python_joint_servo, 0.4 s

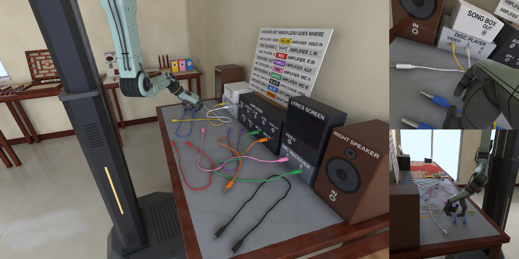R joints -55 -10 94 -38 -72 97, 396 250 817, 10 19 -98, 87 -49 0, 11, tips 22 35 129, 23 78 130, 8 52 90, -13 48 80. Torso joints 803. Base. Camera 17 -816 1310, 29 82 -49, 93 -37 -6
arm.servo_j([-0.958, -0.167, 1.633, -0.656, -1.250, 1.685])
arm.gripper.move(0.011)
arm.move_thumb(0.022, 0.035, 0.129)
arm.move_index(0.023, 0.078, 0.130)
arm.move_middle(0.008, 0.052, 0.090)
arm.move_ring(-0.013, 0.048, 0.080)
torso.move(0.803)
base.move(0.000, 0.000, 0.000)

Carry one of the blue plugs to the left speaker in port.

arm.servo_j([-0.961, -0.145, 1.557, -0.670, -1.215, 1.730])
arm.move_thumb(0.022, 0.034, 0.129)
arm.move_ring(-0.013, 0.049, 0.079)
